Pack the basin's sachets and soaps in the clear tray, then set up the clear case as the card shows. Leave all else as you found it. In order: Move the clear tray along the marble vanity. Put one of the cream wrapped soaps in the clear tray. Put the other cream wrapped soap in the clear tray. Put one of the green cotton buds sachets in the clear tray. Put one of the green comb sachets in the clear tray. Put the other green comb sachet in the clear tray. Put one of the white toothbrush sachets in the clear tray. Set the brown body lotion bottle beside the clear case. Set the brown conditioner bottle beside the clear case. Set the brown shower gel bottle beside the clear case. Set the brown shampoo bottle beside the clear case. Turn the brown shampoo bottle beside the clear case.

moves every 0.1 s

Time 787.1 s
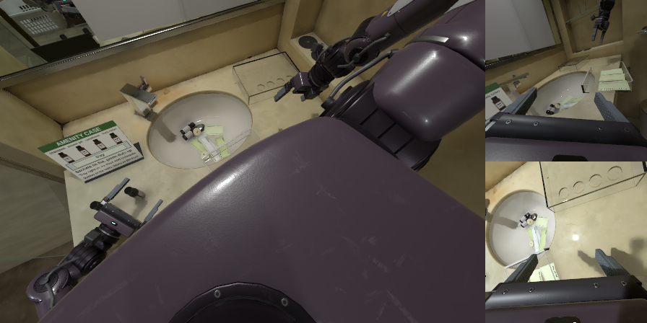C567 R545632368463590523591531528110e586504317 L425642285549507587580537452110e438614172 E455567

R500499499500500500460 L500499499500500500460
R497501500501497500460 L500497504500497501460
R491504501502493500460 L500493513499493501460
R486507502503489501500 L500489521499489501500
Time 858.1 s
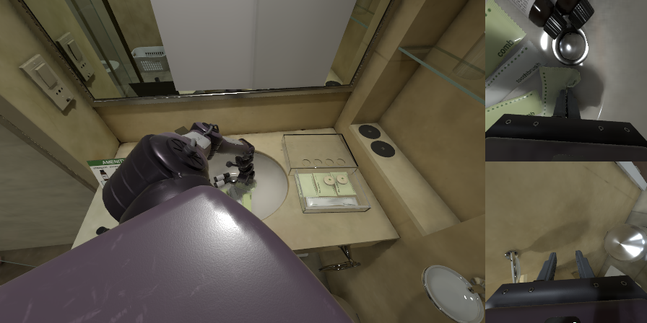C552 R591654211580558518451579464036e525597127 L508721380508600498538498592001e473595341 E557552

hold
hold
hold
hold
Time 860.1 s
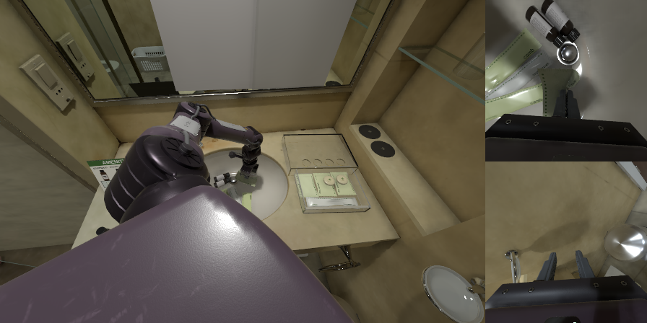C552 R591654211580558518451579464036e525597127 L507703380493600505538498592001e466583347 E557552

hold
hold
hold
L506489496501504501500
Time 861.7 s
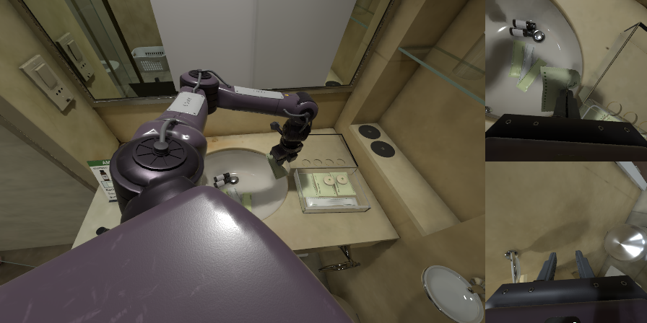C552 R591654211580557518451579464036e525597127 L542650364495599516589497545001e474565354 E557552

L534468482502516501500e533475502
L538479480502516502500e539476499
L541489479501516502500e544477495
L542501478501516501500e546481491
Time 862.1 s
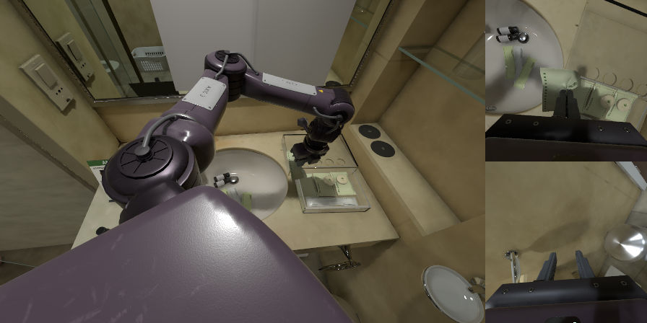C552 R591654211580558518451579464036e525597127 L560642355497598519598499522001e490554353 E557552

L540511479501515501500e543495487
L533522483501512501500e538507486
L524529487501510500500
L517533492501506500500
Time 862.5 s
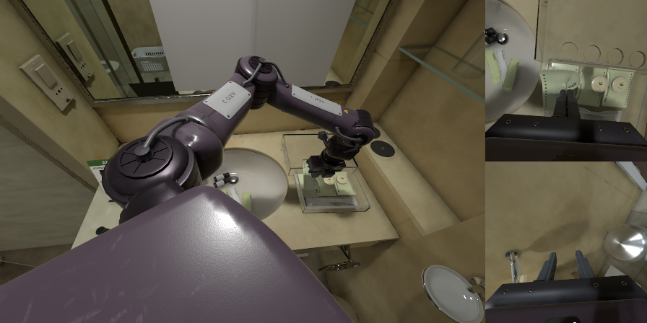C552 R590654211580558518451579464036e524597127 L573653349499598521600500504001e506555348 E557552

L511535496500503500500
L509532498
L508526500
L506518500
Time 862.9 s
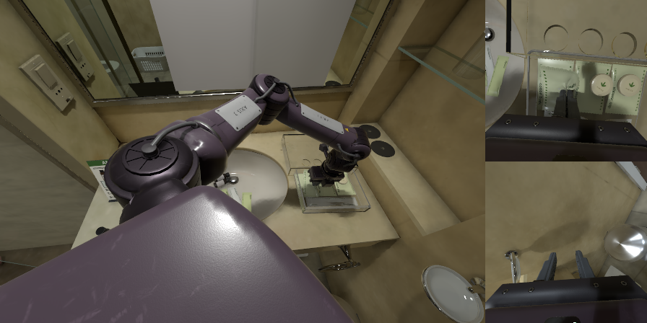C552 R590654211580558518451579464036e524597127 L577666348499598520600501503001e514562343 E557552

L503512499501500499535
L500506499
hold
hold
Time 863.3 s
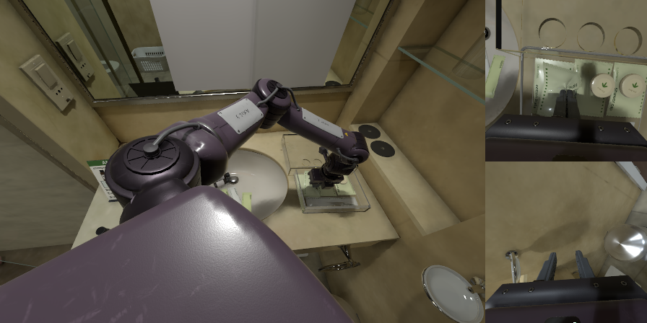C552 R590654211580558518451579464036e524597127 L578669348499598521600500503003e515564342 E557552

hold
hold
hold
hold
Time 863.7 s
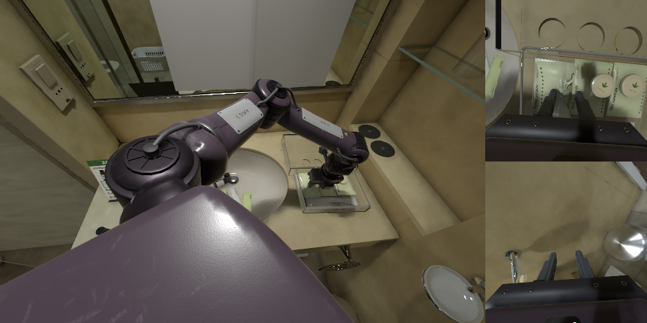C552 R590654211580558518451579464036e524597127 L578669348499598521600500503036e515565342 E557552

hold
hold
hold
hold
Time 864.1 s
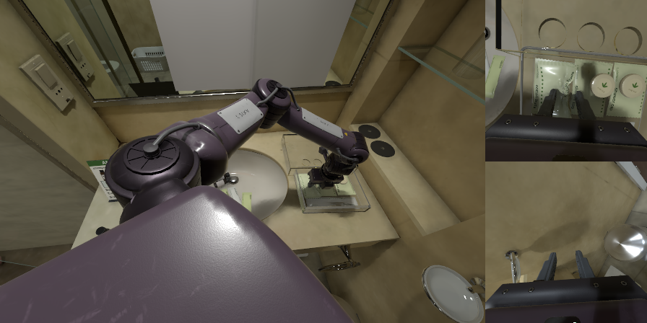C552 R590654211580558518451579464036e524597127 L578669348499598521600500503036e515564342 E557552

L499499501
hold
L498500500
hold
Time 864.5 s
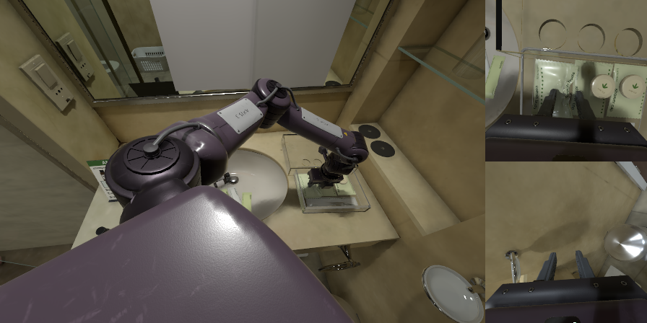C552 R590654211580558518451579464036e524597127 L578669348499598521600500503036e515564342 E557552

L499499499
L499497499
L499487499
L497477499500500500494
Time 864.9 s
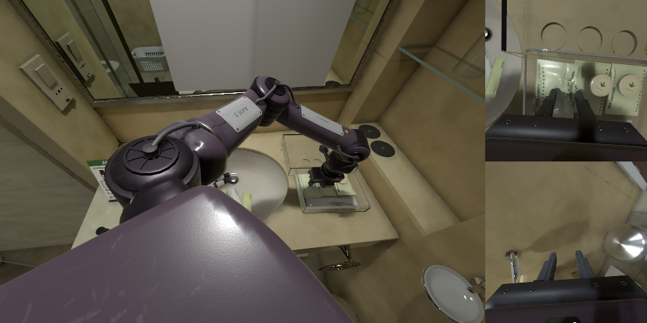C552 R590654211580558518451579464036e524597127 L578665348500598521600500503036e514563343 E557552

L490472500
L482472501
L471477502500500499500
L462485503500501499500e463489517
